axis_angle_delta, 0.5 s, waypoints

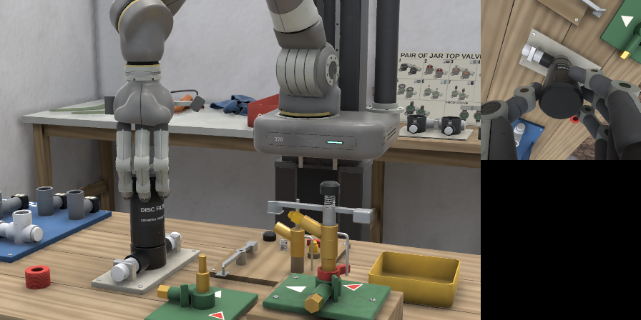R 591 -133 157, 1 0 -100, 92 39 1, 53, tips 0 -39 176, 30 20 177, 0 37 178, -30 22 178. Camera 1680 459 456, -91 -35 -21, -36 93 -1

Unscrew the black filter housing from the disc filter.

position: 0.1 -0.2 0.2; rotation: 0.00 0.01 1.00 58.3; gripper: 3.9; thumb: 0.0 2.4 -0.7; index: 0.0 -1.2 -0.4; middle: 0.0 -1.4 -0.3; ring: 0.0 -1.4 -0.5
